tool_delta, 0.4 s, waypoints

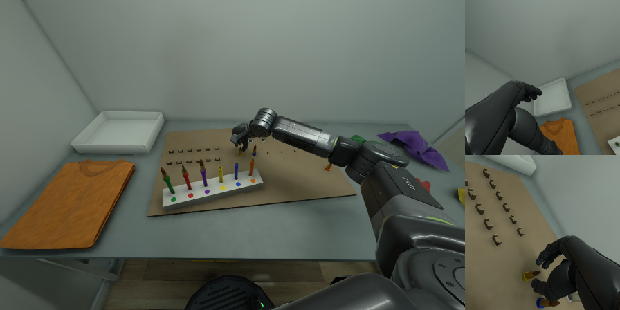R 43 500 531, 5 99 9, -56 -5 83, 25, tips 15 27 124, 23 66 126, 7 67 125, -10 40 66, -22 39 60. L -295 3 358, 0 100 0, 29 0 -96, 96, tips 15 12 123, 21 -106 124, 4 -106 125, -13 -107 122, -28 -104 102. Base. Head -17 44. Camera 1375, 1 72 69, 100 -1 0

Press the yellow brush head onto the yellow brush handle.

R503499534500500501501t500500500i500500500m500500500r500500499l501500499 L500500500500500500500 B500500500 E497500
